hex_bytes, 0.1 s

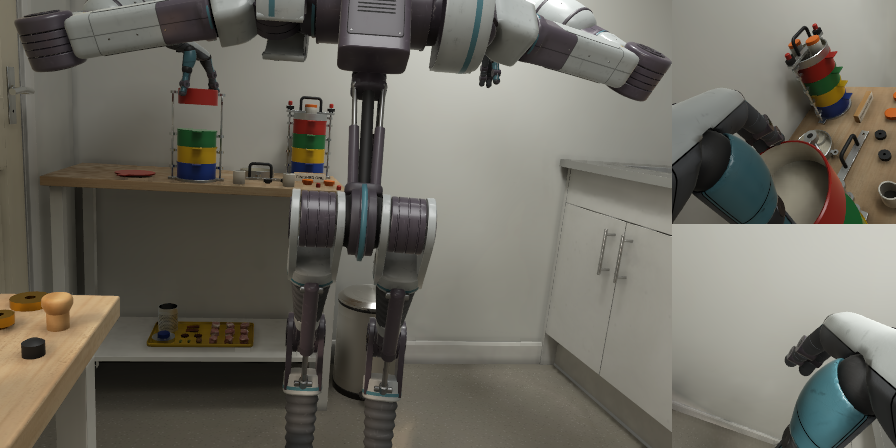R 493 -135 1834, 0 100 0, 0 0 100, 119, tips 21 -14 152, 30 130 154, 6 130 155. L -425 -40 1735, 12 99 7, -50 12 -86, 115, tips 21 11 153, 30 -125 155, 6 -126 155. Base. Camera 1023, 1 20 98, 100 -7 0

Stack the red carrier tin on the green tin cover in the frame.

8008008008008008000008008008008008008008008008007FF80482280080080028A800800800800800800800800800800800800
